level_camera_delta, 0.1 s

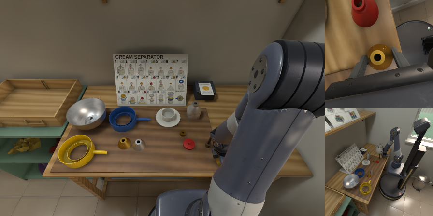R 280 664 274, 31 95 -1, -1 -1 -100, 64. Base. Head 0 48. Camera 680, 0 74 67, 100 0 0

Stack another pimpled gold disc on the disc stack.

R501493500500500500494 E500500
